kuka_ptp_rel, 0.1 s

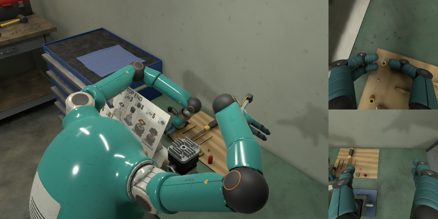R joints 29 129 22 130 -81 58 -30, 462 -253 340, 70 6 -72, 8 -100 0, 126, tips 0 -75 146, 12 74 147, -12 74 147. L joints 111 41 -99 86 -84 96 82, 485 172 18, -18 46 -87, 96 27 -5, 19, tips 0 19 130, 12 -18 130, -12 -18 130. Torso joints 417. Base. Camera -289 -682 1017, 52 61 -60, 76 -65 0

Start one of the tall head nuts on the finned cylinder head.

L: PTP_REL {A1 -0.12, A2 -0.14, A3 -0.04, A4 -0.17, A5 -0.08, A6 -0.10, A7 -0.03}
L: GRIP(19.5)
